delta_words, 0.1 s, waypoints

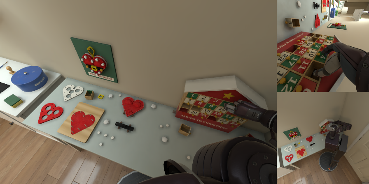R 436 484 291, 25 63 73, -95 1 32, 60, tips 12 3 104, 20 76 105, 6 75 105, -8 34 55, -18 33 50. Base. Head -26 52. Camera 1521, 0 78 62, 100 0 0

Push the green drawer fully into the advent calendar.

R left 10 near 10 tipaway 0 open 12t500495500i500505500m499509500r500500499l500500500 B500500500 E501500
